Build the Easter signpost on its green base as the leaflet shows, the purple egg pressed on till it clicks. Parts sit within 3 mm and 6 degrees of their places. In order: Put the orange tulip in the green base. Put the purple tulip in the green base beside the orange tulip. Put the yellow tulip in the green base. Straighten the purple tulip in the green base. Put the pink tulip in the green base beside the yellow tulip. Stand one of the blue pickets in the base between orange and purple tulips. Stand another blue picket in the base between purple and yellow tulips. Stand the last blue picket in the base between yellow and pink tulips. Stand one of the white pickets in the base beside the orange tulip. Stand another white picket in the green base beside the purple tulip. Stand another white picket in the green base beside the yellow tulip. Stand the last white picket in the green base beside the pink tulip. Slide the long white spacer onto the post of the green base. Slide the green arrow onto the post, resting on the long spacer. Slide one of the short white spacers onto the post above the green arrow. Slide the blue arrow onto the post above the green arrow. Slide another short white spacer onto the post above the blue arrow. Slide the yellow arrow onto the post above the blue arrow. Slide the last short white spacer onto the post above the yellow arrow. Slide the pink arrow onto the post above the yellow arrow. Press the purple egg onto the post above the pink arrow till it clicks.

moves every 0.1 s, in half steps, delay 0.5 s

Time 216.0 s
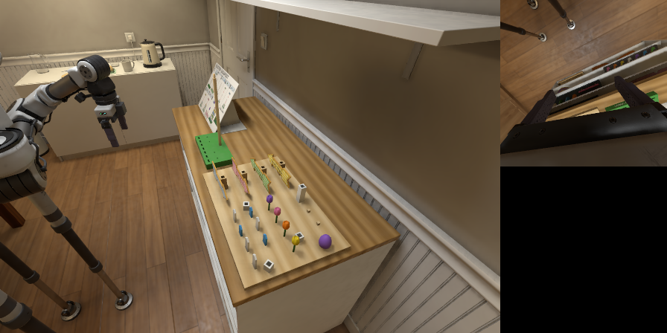C538 R387612436501600500484500599110e307596445

hold
B502497503
B507490512
B513481523
B520472534
B525466541
B527463545
B527464545
B524467541
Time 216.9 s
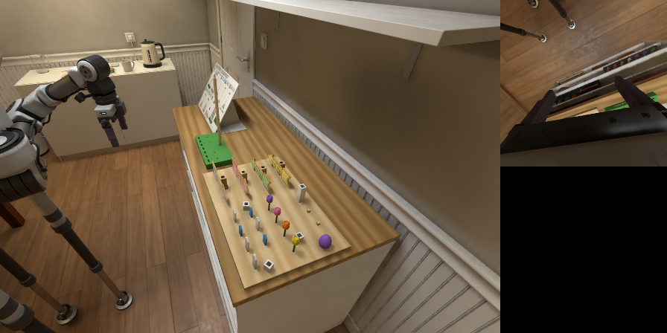C538 R387612436501600500482500598110e307596444

B520473534
B513481523
B506491511
hold
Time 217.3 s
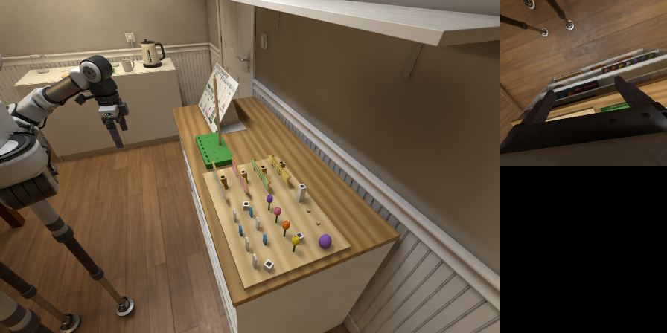C538 R390612434501600500471500596110e309596434

hold
hold
hold
hold
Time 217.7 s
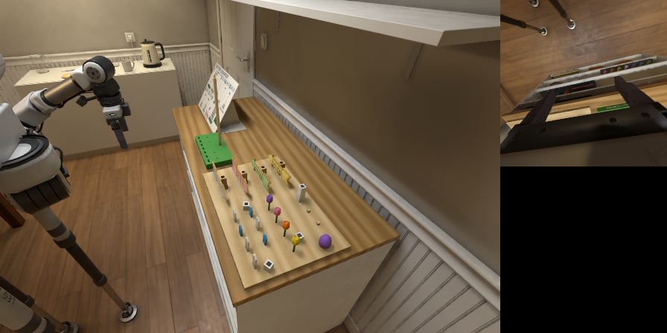C538 R392612433501600500463500593110e311596425

hold
R515498488494496504500e508464503
R534498474490492511495e518426508
R557496456482488517500e542380512
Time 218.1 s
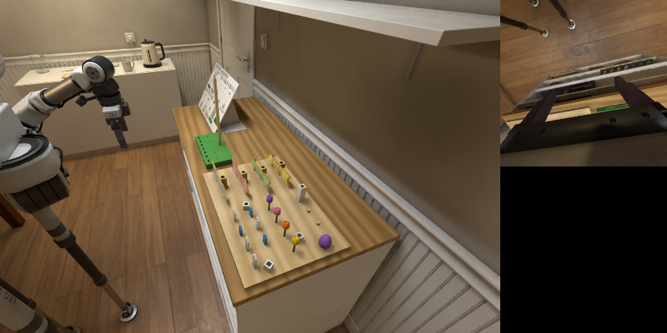C538 R391612433501600500463500593110e311596425

R574496445477484520491e571388528
R582494439473482523500e595412543
R585494436473480523496e612438549
R588492435473480525500e616450545
R588492433473480525497e617460540
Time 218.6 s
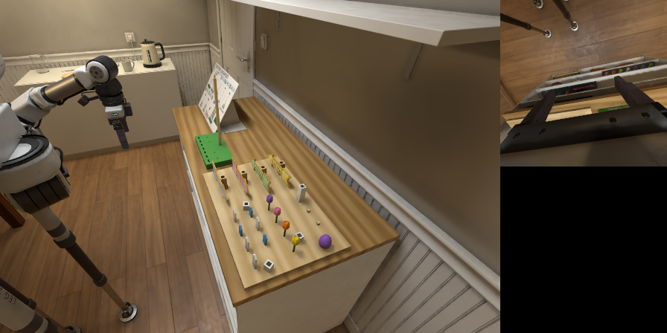C538 R394612431497600497461502592110e313589425

R588492433473482523500e617472533
R588492435473480523496e618482527
R589490435473480523500e616510531
R589490435473480525496e616534533
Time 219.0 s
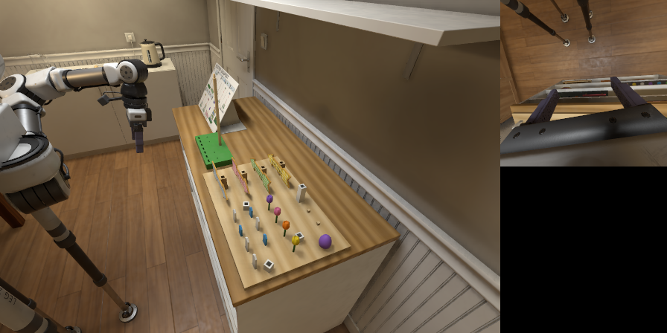C538 R410611419484596479449510586097e330570432

R589492435473482525500
R589492435473480525496
R590490433475480523500e601518502
R590490433473480523497e596520497
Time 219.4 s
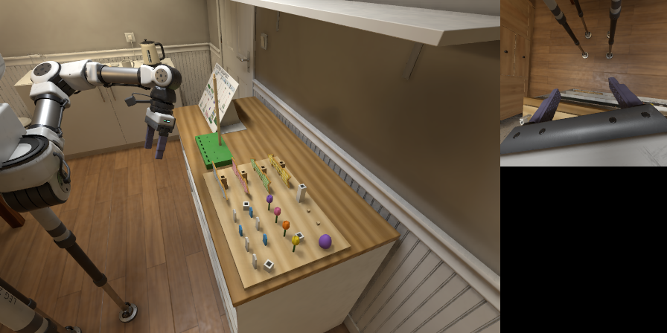C538 R427609406472587459436516575090e354564439

R591490436473480523500e593526493
R593490437473480523496e592534491
R593488437473480523500e587536487
R593488437473480523496e584540484
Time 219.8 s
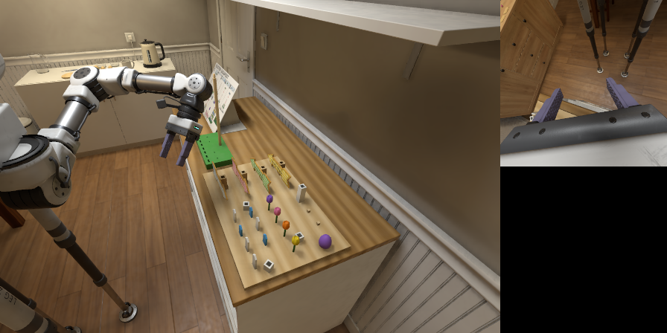C538 R445607393465572440424516563082e377569444

R593488437473478525500e580544481
R595488437473478525496e575542477
R595490437473480523500e570542473
R595488437473480523497e567542470
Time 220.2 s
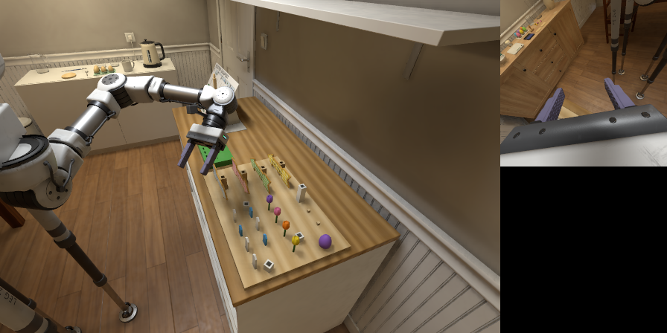C538 R464604379464553423414513550075e396574442

R595488437473480523500e568546466
R596488440473478523496e560546465
R596488440473478523500e562548462
R598488440473478523496e556544458
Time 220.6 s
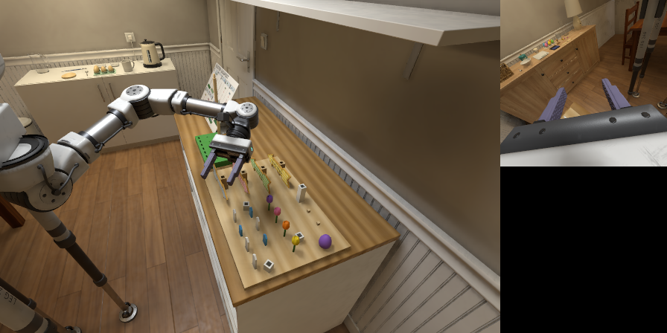C538 R482602367468531411407505536067e413582438

R598486440473478523500e553544455
R598488440473478525496e555544451
R598486442473478525500e551542448
R600486443473478523497e551538441
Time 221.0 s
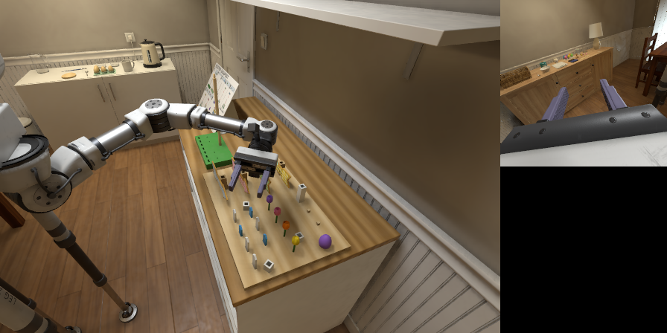C538 R501599354476510403403494523060e427591431

R600490443473478523500e546542438
R601490444473478525496e546542433
R601488445473478525500e543534428
R601488445473478523496e542532419
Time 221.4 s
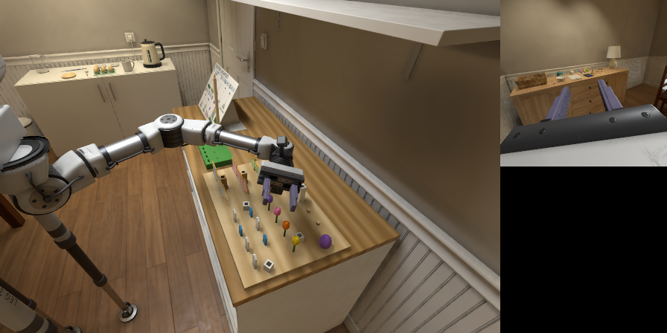C538 R521597342490489401403481512052e439600421

R601486445473478523500e540524412
R600490447473478525497e538524405
R600490449473478523500e534518393
R594490452476478521500e530510386
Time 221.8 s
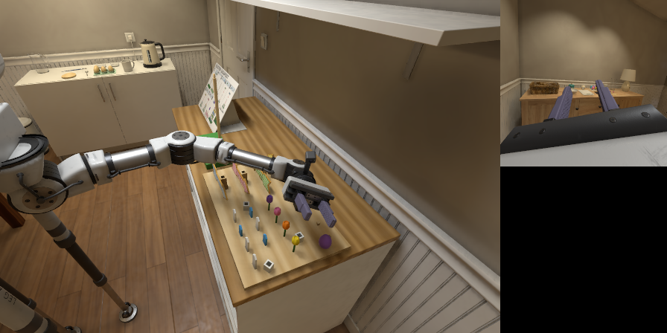C538 R540595330506470405406466504045e449607408

R579492461479482518500
R557492475485486514500
R531496489
R513496498497496501497
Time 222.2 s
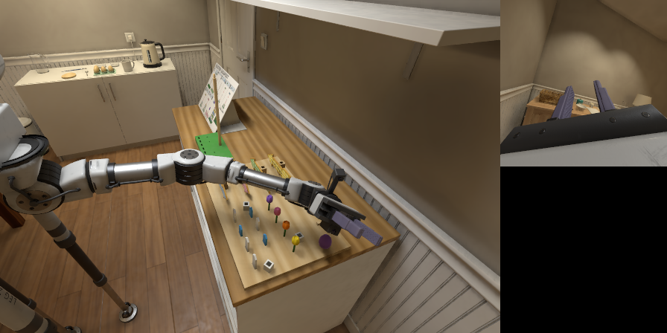C538 R560593319525456414413451500038e457613390

R503498503498498499497
hold
R501500503500498500497
R500500500500500500497
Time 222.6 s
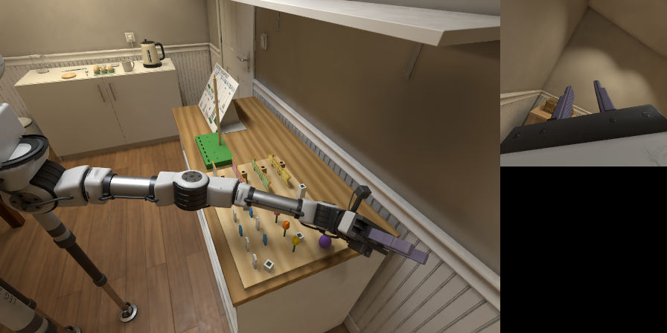C538 R575591311540448424420440499038e462614367

R500500500
hold
hold
hold
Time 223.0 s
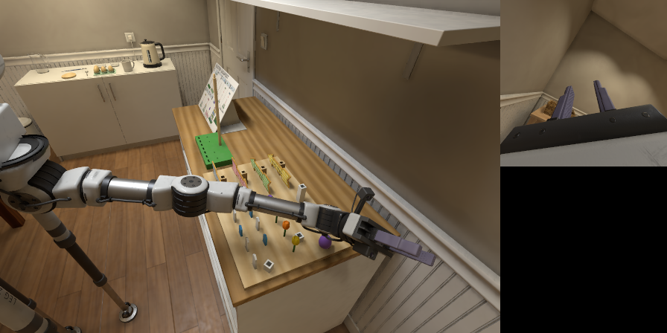C538 R577591311542447426421439499038e463613364

R500500500
R499498496
R499496489
R498492482
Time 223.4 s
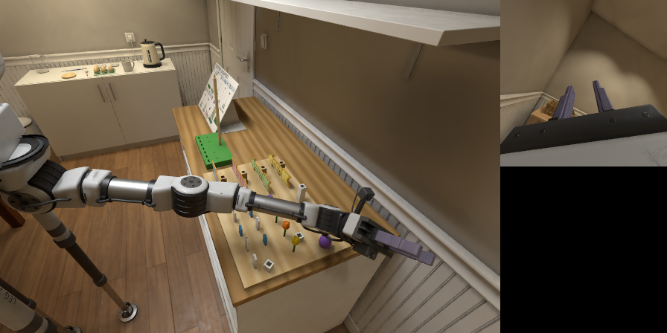C538 R577591310541447426421439499035e463613363

R496488475498500499500
R498484470
R495482465496502499500
R495478458496502499500e500502475
R494474456496502499500e497504478
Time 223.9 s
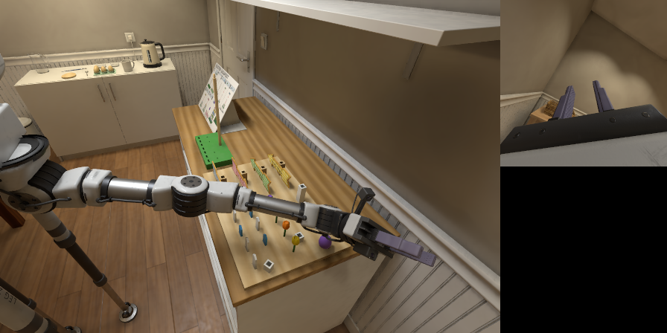C538 R577591310542447426421439499035e463613364

R493470453496500499500e502504482
R493466453494500498500e499500478
R491460451494500498500e498500476
R491456451492498497500e498502474
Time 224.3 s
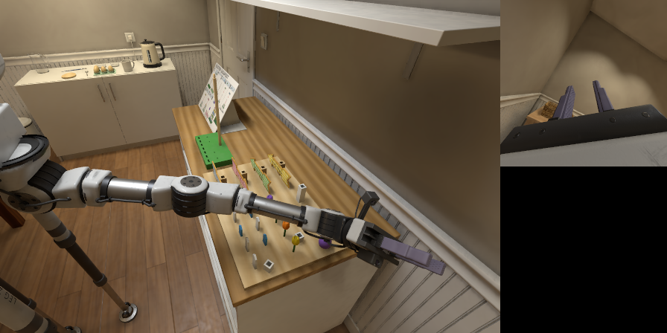C538 R576588304541446426421439500035e463613362

R489450452492498497500e498504474
R490450454492496497500e498504474
R491444459492494497500e498504474
R493442466490492499500e499506472
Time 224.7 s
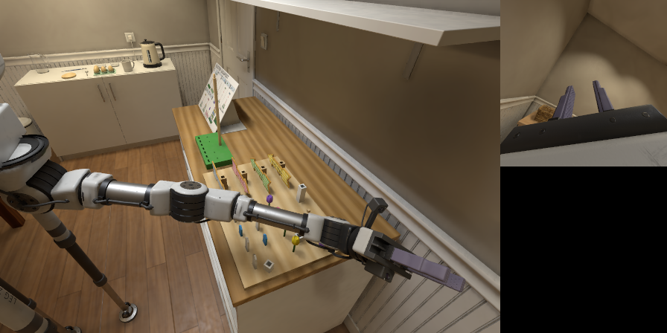C538 R574582295540444428420440502035e463613358

R494438475490492499500e498506470
R498440482488490498500e494504468
R502440494487488500500e496504469
R505440504487484502500e495508471
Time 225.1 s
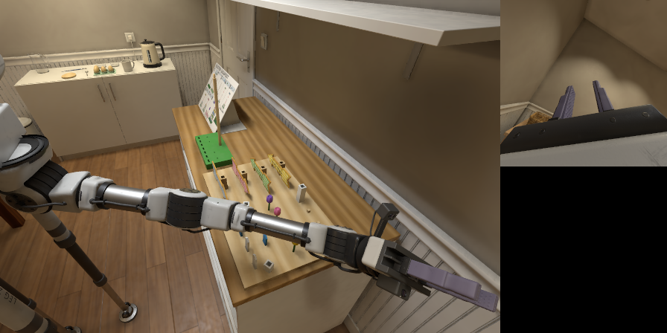C538 R572573285540440431419441504035e463614353

R509444516487482502500e491510470
R516452529486480504500e490510467
R522464541487478508500e492514468
R528472556486474510500e489516469
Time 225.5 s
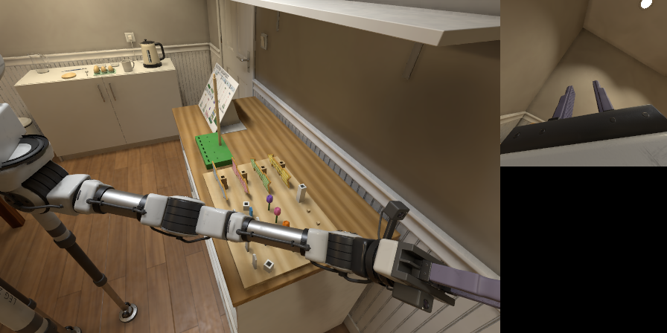C538 R571561280543435438418442504035e462614347

R533484564485472512500e488514466
R536500561488472517500e488514462
R536518544491472520500e484512452
R532532524496472524500e479510442
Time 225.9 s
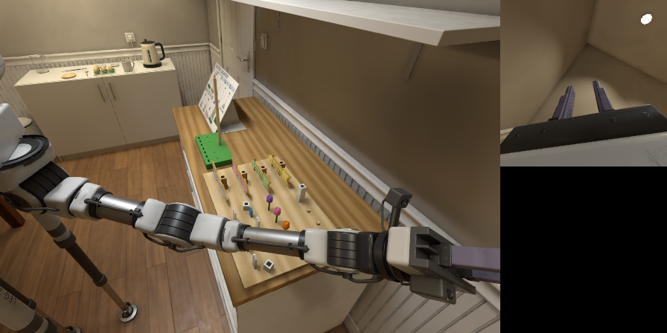C538 R573551282551431449419441500035e461616341

R530546506499472527500e476506435
R529558501500472532500e473504436
R527574503501472534500e471504435
R523590508501472534500e467504436
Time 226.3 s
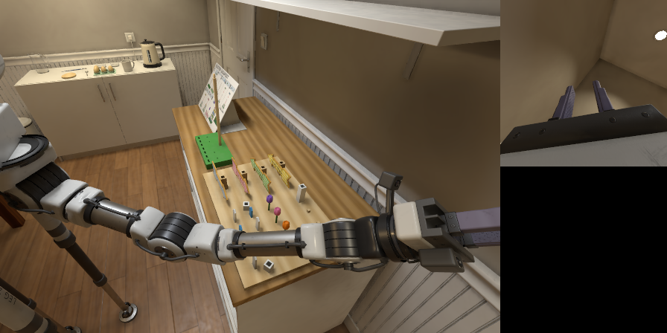C538 R579548293565432465426434491035e458618334

R518608510502472537500e465508435
R514630515503470541500e463506441
R516662535500466551500e468506451
R519706561493462563500e477502469
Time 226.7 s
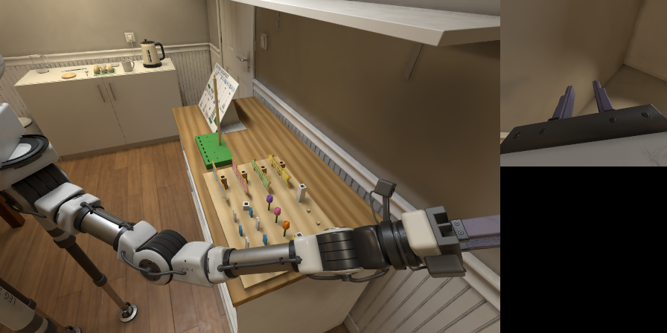C538 R586556296581445480442421480035e454620323

R514736578481464574500e492494485
R496730562471470579500e503484497
R474692527464476576500e506472500
R455642495461478567500e507466498
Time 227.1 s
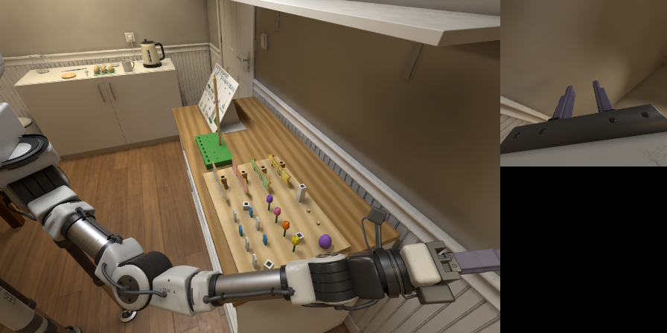C538 R589578297595468496468410470035e447621311

R441606474461478559500e506462494
R431580462465476554500
R424562455468476550500
R421548454471478549500
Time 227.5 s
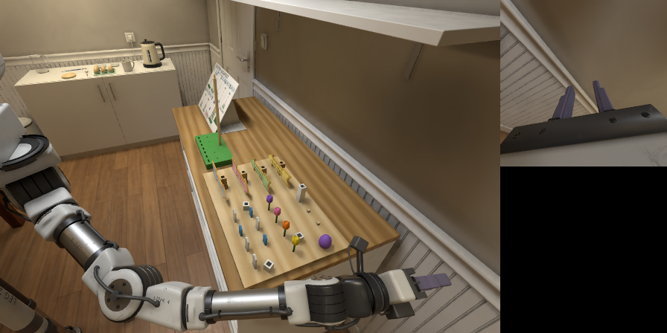C538 R591621309597516518520405478035e444621307

R419538452474480546500
R419528453477482543500
R419518453482484540500
R420510456485486539500e501466498
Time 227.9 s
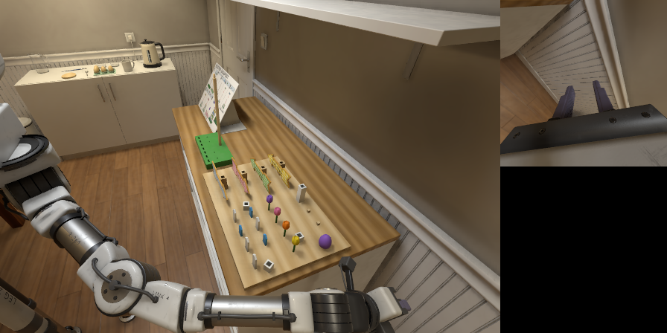C538 R580645305578559521559420506035e445614306

R424502457488486536500
R431498462489488532500
R437496468492490529500
R442492472494492525500
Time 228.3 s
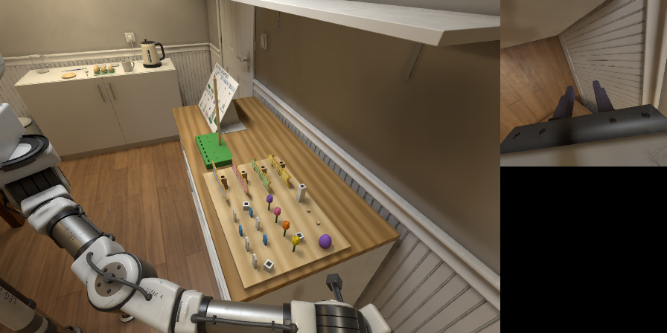C538 R564653295552584517579445528035e445609304

R450492474495492521500
R456492479496494518500
R465492486497496516500
R472492488498496512500
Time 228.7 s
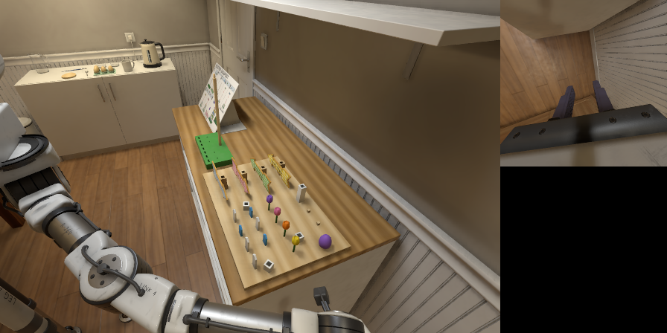C538 R548654286529595513587469539035e445603304

R482494492499498508500
R491498495
R496500499499500502500
R500500500
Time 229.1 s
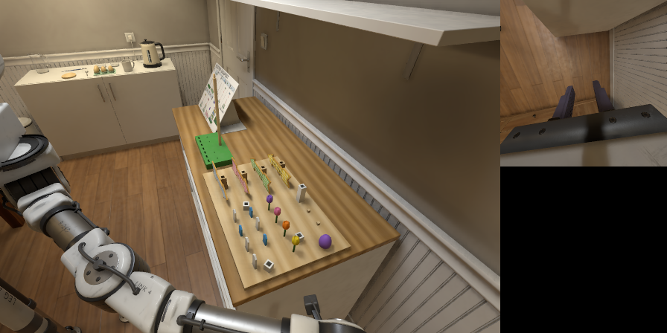C538 R538652281513599510588484544035e445601303

hold
hold
R499498516499492497500
R497496535497484497500
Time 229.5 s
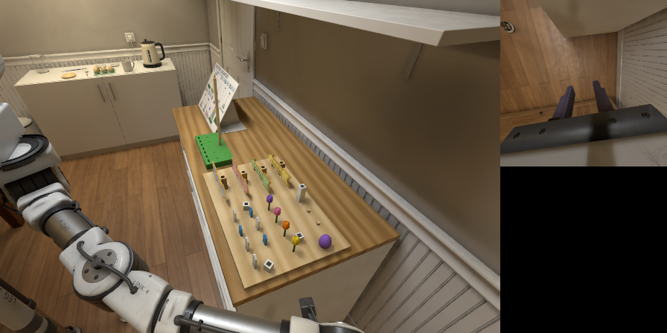C538 R534651279507599510588489546035e444599303

R496492556496476494500
R495490570496470494500
R494490580496464492500
R493490584496462492500
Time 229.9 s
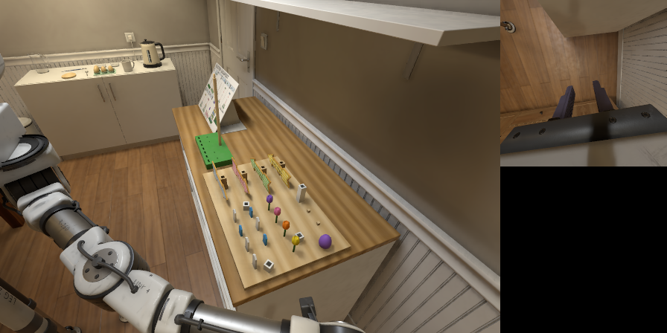C538 R534651279507599509588490546035e445599303

R492490586494462492500
R494490587494462492500
R494490587494462492500
R495490585494462494500
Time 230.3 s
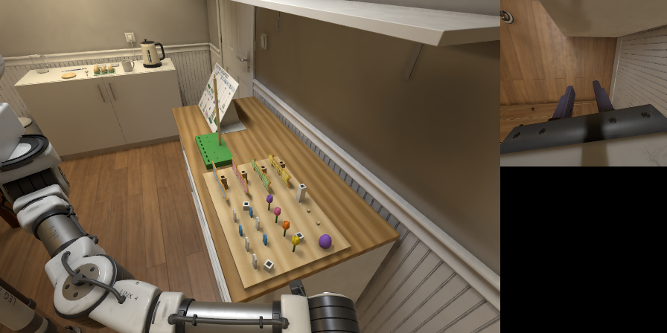C538 R533650289508599508580489559035e439601297

R495490585494462494500
R494490587496462492500
R494490587496462492500
R495490585494462492500
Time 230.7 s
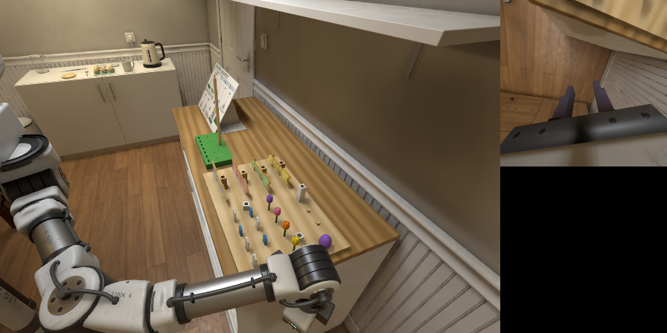C538 R532648306512599506561488578035e436603294

R495490585494462492500
R495492585494462492500
R494492587494462494500
R494490587494462494500
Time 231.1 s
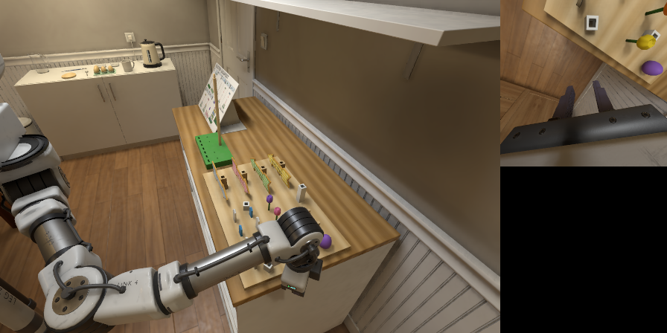C538 R532646323515599506538489592035e437604295

R494490587494462492500
R495490585496462492500
R495492583496464492500
R495492578496466494500
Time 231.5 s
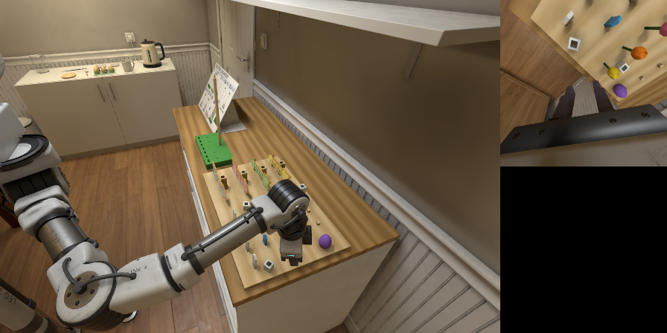C538 R531645340519598506512492599035e440604298

R495494564496472494500
R495494545497480495500
R499496523499490497500
R499498508
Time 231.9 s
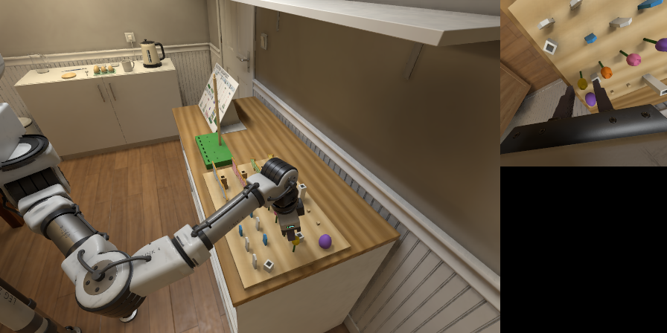C538 R530643358522597507485496599035e444605303

hold
R500500500500500500500
hold
R503508497
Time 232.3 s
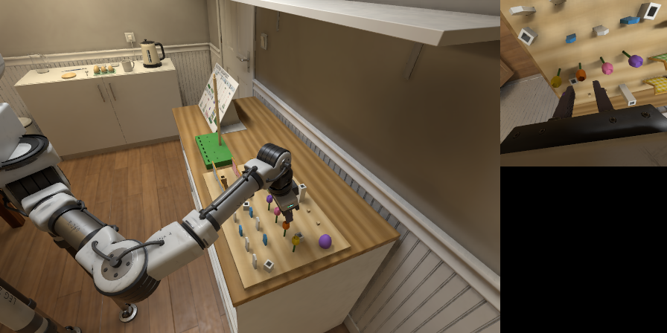C538 R529641371524597509466500594035e448604308

R507522492498500499500
R510538489
R510546489498500499500
R507546492e494450487
R503542497
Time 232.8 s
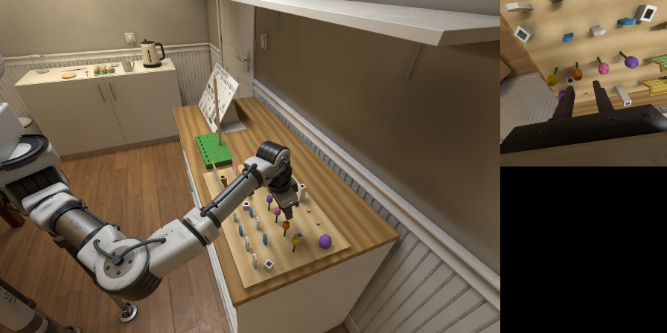C538 R529641372524597509464500593035e448604309

R501530496
R499534502
R502524501
R500514500
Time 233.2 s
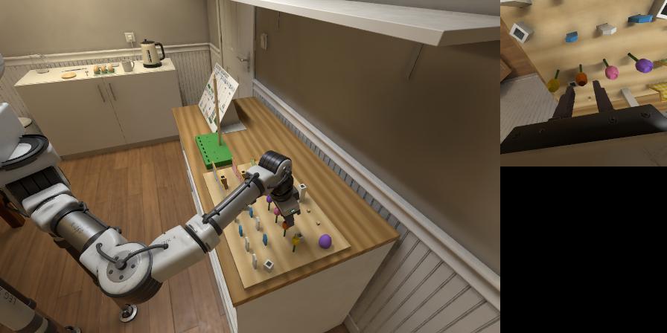C538 R531649370524597508464501593035e448608309

hold
hold
R500498500500500500465
R500498500
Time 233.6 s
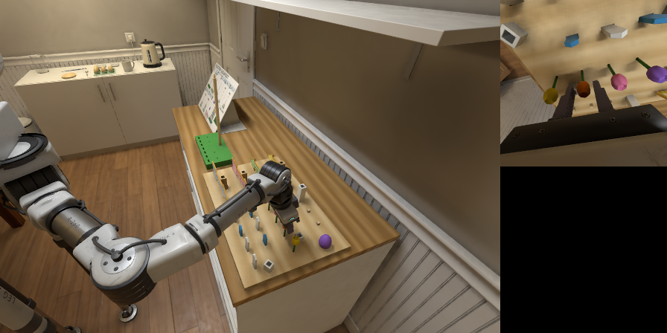C538 R531656370524597508464501593035e447602307

hold
hold
hold
hold
hold
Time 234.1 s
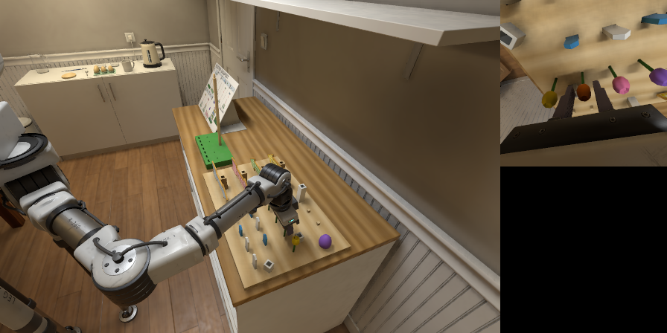C538 R531657370524597508464502593035e447603307

hold
R500476500500500500497
R500450500
R497424503
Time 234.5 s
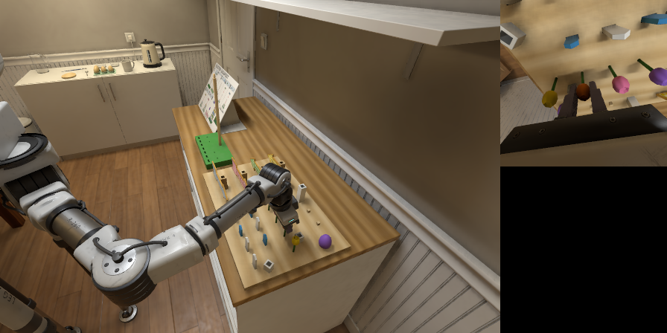C538 R531656370524597508464502593022e447603307

R493414508500500500508e503452505
R482406523e503440510
R469404540
R454418562
R444436578
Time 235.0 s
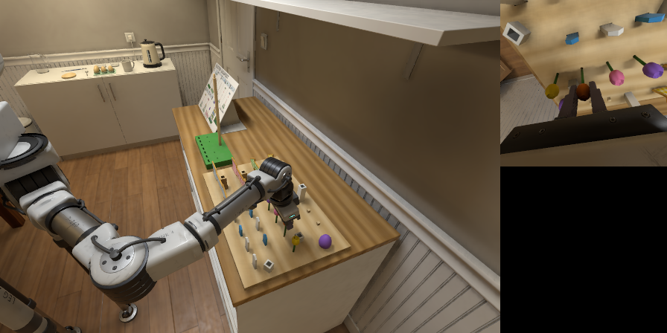C538 R531650370524597508464502593022e448601307

R436460588e512468527
R433478593e514472532
R430492595e516480535
R430504595e520494541
